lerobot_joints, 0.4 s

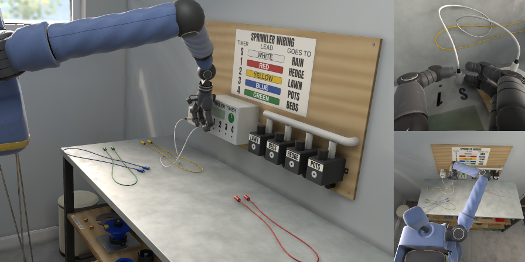R joints 108 26 -120 87 -56 16 72, 911 -98 1066, 12 19 -97, 13 97 20, 20, tips 0 -22 159, 15 21 160, -15 21 160. Torso joints 801. Base. Camera -160 -1661 1583, 53 80 -27, 84 -54 6
{"j1.pos": 107.9, "j2.pos": 26.1, "j3.pos": -119.6, "j4.pos": 86.7, "j5.pos": -56.0, "j6.pos": 16.2, "j7.pos": 71.8, "grip.pos": 13, "thumb_x.pos": 0.0, "thumb_y.pos": -22.0, "thumb_z.pos": 158.6, "index_x.pos": 15.2, "index_y.pos": 20.5, "index_z.pos": 159.8, "middle_x.pos": -15.2, "middle_y.pos": 20.6, "middle_z.pos": 159.9, "t1.pos": 800.6, "forward.pos": 0.0, "left.pos": 0.0, "turn_left.pos": 0.0}

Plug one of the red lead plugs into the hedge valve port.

{"j1.pos": 109.6, "j2.pos": 27.4, "j3.pos": -118.4, "j4.pos": 89.8, "j5.pos": -57.6, "j6.pos": 16.1, "j7.pos": 73.2, "grip.pos": 16, "thumb_x.pos": 0.0, "thumb_y.pos": -24.0, "thumb_z.pos": 158.6, "index_x.pos": 15.2, "index_y.pos": 22.5, "index_z.pos": 159.9, "middle_x.pos": -15.2, "middle_y.pos": 22.4, "middle_z.pos": 159.9, "t1.pos": 800.5, "forward.pos": -0.2, "left.pos": 0.0, "turn_left.pos": 0.0}
